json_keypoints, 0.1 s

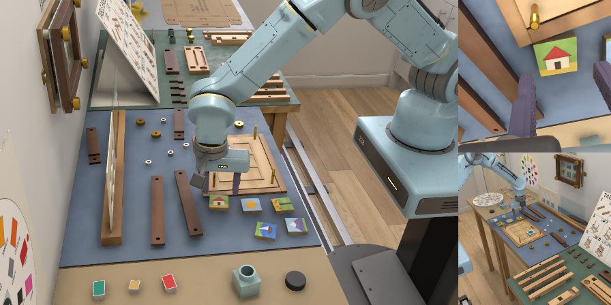R 609 151 47, 0 0 -100, -99 14 0, 49. Base. Camera 715 882 640, -16 -81 -56, -99 15 6
{"arm": {"points": [608.6, 150.6, 167.4, 643.4, 145.8, 47.5, 574.8, 155.3, 47.2]}, "base": [0.0, 0.0, 0.000]}

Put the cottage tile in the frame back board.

{"arm": {"points": [608.6, 150.6, 153.9, 643.4, 145.8, 34.0, 574.8, 155.3, 33.7]}, "base": [0.0, -0.1, 0.000]}
